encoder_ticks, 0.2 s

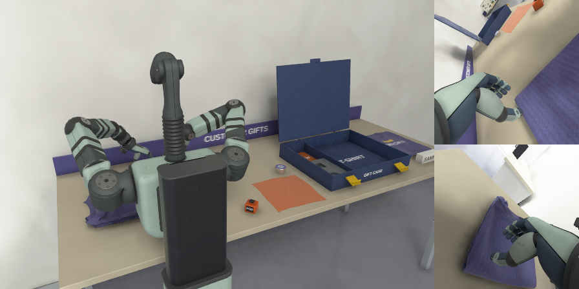R joints 116 31 73 136 40 8 -56, 331 12 108, 0 2 -100, 32 95 2, 42, tips 13 12 104, 18 67 105, 4 66 105, -11 67 102. L joints 117 13 46 75 14 -45 -89, 548 10 111, -1 1 -100, 0 100 1, 43, tips 13 -11 104, 17 -67 105, 3 -67 105, -10 -67 102. Torso joints 661. Base. Camera -845 265 813, 84 -38 -40, -42 -91 -1
3367,2406,2880,3600,2504,2137,1409,42,13,12,104,18,67,105,4,66,105,-11,67,102,3374,2200,2574,2897,2211,1539,1032,43,13,-11,104,17,-67,105,3,-67,105,-10,-67,102,661,0,0,2048

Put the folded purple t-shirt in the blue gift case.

3331,2470,2840,3627,2495,2172,1347,42,13,11,104,18,67,105,3,67,105,-11,67,102,3332,2157,2582,2870,2202,1571,1042,42,13,-12,104,17,-67,105,3,-67,105,-10,-67,102,660,0,0,2048
